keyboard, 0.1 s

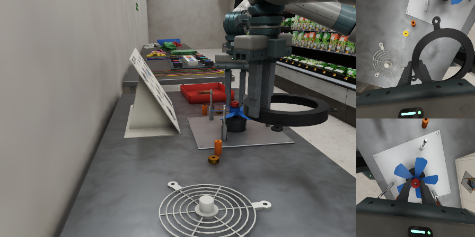R 184 269 956, 0 100 0, -93 0 38, 30. L 178 198 630, -1 100 0, 85 1 53, 23. Camera 1189, -1 32 95, 100 3 0

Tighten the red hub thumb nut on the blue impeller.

R> z12 L> x23
